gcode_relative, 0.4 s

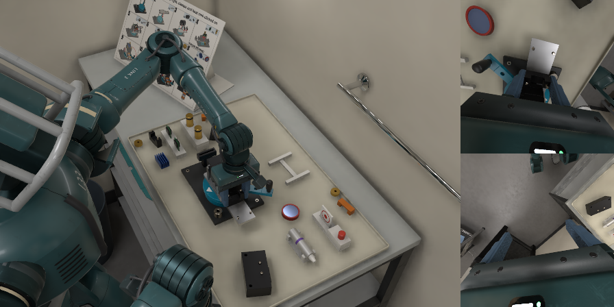R 371 -189 1167, 0 0 -100, 0 100 0, 110. L 382 300 928, 0 0 -100, -82 -57 0, 47. Base. Camera 469 -504 1935, -8 69 -72, 99 12 0

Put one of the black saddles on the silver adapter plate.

T2 G91 G1 X1.0 Y0.1 Z-1.0 A0.0 B0.0 C0.0 S57.9
